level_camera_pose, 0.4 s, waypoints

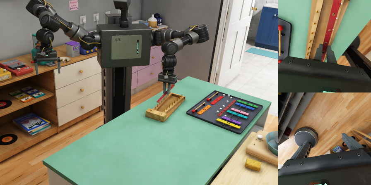R -493 662 1569, 0 100 0, -95 0 -30, 110. L 213 807 1669, 1 100 0, -90 1 44, 15. Base. Camera 1688, 2 44 90, 100 -5 0
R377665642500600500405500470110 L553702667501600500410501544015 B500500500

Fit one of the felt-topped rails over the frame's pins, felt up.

L550709668500600500410500544000
